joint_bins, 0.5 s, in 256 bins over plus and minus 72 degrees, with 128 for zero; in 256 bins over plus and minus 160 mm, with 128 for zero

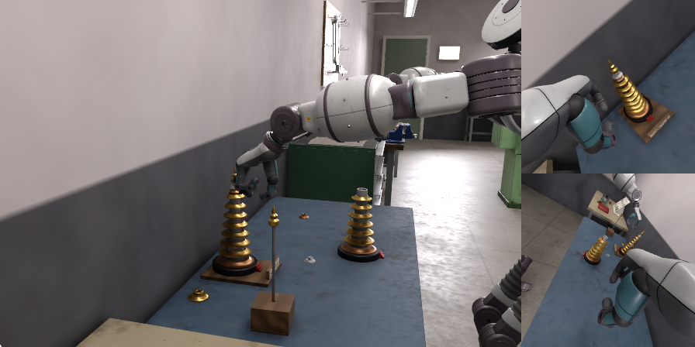R joints 137 82 -114 128 114 -54 -35, 504 -268 327, 1 3 -100, 29 96 3, 23, tips 24 28 133, 25 88 135, 9 54 93. L joints 128 67 -118 84 101 -40 -4, 805 501 263, 1 -2 -100, -95 30 -1, 12, tips 24 -35 133, 26 -82 136, 9 -54 93. Torso joints 484. Base. Camera 464 1707 603, 26 -94 -21, -96 -26 1

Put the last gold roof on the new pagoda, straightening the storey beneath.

128 128 128 128 128 128 128 49 128 128 128 128 128 128 128 128 128 116 106 120 93 115 138 172 28 128 128 128 128 128 128 128 128 128 127 128 128 128
